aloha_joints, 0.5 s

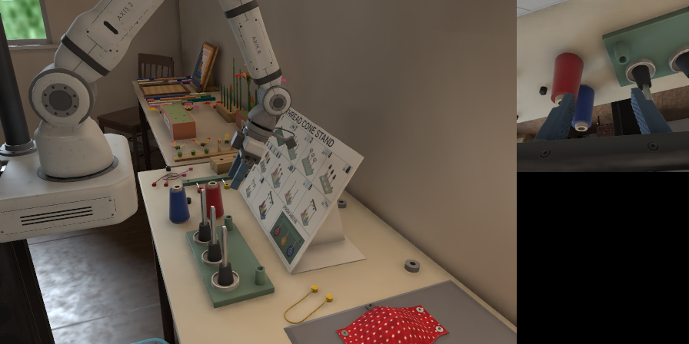R joints 4 38 121 4 47 5, 409 -11 142, -43 8 -90, -21 -98 1, 62. Torso joints 590. Base. Camera 156 -894 576, 31 86 -41, 94 -34 1
[0.068, 0.657, 2.108, 0.075, 0.826, 0.086, 0.56, 0.590, 0.000, 0.000, 0.000]

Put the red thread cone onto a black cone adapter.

[-0.075, 0.607, 2.237, 0.254, 0.735, 0.197, 0.56, 0.590, 0.000, 0.000, 0.000]
